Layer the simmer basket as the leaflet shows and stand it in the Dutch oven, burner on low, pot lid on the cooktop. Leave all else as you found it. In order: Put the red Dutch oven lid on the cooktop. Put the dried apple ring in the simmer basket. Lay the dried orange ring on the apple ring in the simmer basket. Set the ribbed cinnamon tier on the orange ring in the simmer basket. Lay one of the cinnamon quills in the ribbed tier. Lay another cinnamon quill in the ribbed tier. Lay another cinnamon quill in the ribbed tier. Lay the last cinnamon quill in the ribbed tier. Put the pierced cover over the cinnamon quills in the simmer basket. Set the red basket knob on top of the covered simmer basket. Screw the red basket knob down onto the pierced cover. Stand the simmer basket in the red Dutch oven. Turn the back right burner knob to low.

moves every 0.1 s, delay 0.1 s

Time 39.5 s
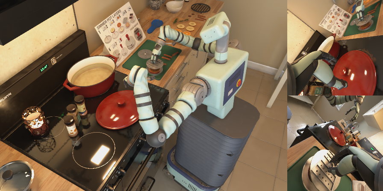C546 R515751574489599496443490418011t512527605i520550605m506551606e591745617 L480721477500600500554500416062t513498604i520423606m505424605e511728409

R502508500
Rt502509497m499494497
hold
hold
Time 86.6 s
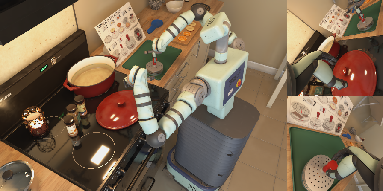C546 R515744574500600500475500597030t513518604i520560605m505561605e579668591 L480721477500600500554500416062t513498604i520423606m505424605e511728409

R502499500500444500500t500493500i500507500m500506500
R501499500500444500500
R501498501500444500500
R501498501499443500500
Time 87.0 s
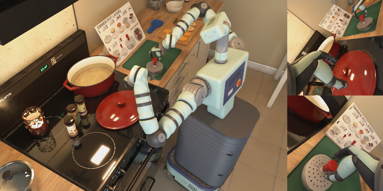C546 R515744574500600501410500544045t513510604i520568605m505568605e590680615 L480720477500600500554500416062t513498604i520423606m505424605e511728409

R502499501499443500500
R502499501499444500500
R501499501499444500500
R500499500499444500500
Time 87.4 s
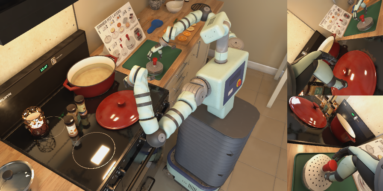C546 R515744574500600502408501461045t513510604i520568605m505568605e596696625 L480720477500600500554500416062t513498604i520423606m505424605e512728409

R500499500499445500500t500504500i500497500m500498500
R501499500499452500500t500506500i500495500m500495500
R501499499499463500500
R501498499500480500500t500504500i500495500m500496500
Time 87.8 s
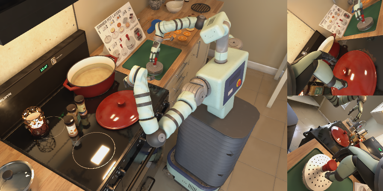C546 R515744574500600500460500408038t513514604i520565605m505565605e588708622 L480721477500600500554500416062t513498604i520423606m505424605e512728409

Rt500504500i500495500m500496500
Ri500495500m500496500
R502499501500500500500t500504500i500495500m500496500
Ri500495500m500496500
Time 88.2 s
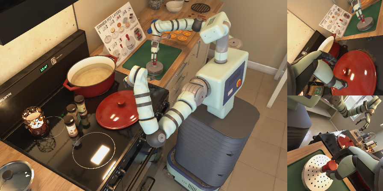C546 R515744574500600500471500404029t513518604i520559605m505560605e587708621 L480720477500600500554500416062t513498604i520423606m505424605e512728409

Rt500504500i499500500m500496500
R502499500500502500500t500505499i499497499m500498499
R502500500500512500500t501515496i499492498m500495498
R502501500501525501500t502519495i499490498m500493497
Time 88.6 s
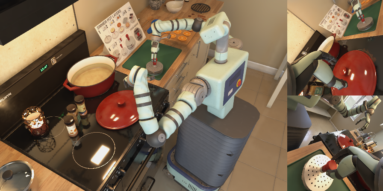C546 R515744574500600500468500405026t512519604i520558605m505558605e588708622 L480721477500600500554500416062t513498604i520423606m505424605e511728409

R502501500501540501500i499491498
R501500500500551500500t503520494i498490497m500492497
R501500500499556500500t503522493i498488497m500491497
R502500500499557501500t504525491i498487496m499490496
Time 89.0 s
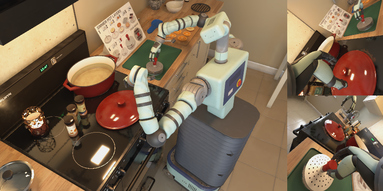C546 R515744574501600501417501444024t512520604i520557605m505557604e596696625 L480720477500600500554500416062t513498604i520423606m505424605e512728409

R502500500500557501500
R501500499500557501500
R501500499500557501500t505524492
R501500500500557501500
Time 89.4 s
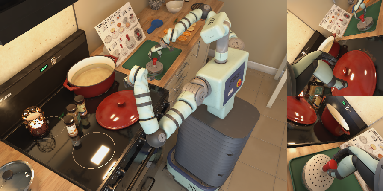C546 R515744574500600500404500526023t511521604i520557605m504557604e590679614 L480720477500600500554500416062t513498604i520423606m505424605e511728409

R500500500501557500500
R501500500501557500500
R501500500501558500500
R501500500501556500500
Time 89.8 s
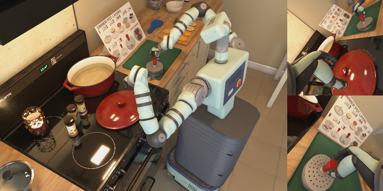C546 R515744574500600500457500590024t512521604i520557605m504557604e578668590 L480721477500600500554500416062t513498604i520423606m505424605e511728409

R501500500501548500500
R501500500500537500500t504518494i498490497m500492497
R501499500500520500500t501506498i499497499m500497499
R501498500501503500500t500499500i500501500m500501500
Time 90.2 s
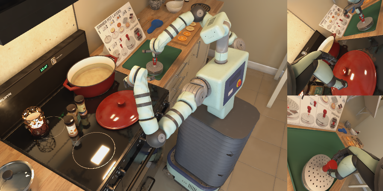C546 R515744574499600500520500598024t512521604i520557605m504557604e572667576 L480721477500600500554500416062t513498604i520423606m505424605e511728409

R501498500501488500500t500499500m500501500
R501498500500475500500t500499500i500502500m500502500
R502499500500461500500t500499500i500502500m500502500
R502499500500449500500t500494500i500506500m500506500e519507550
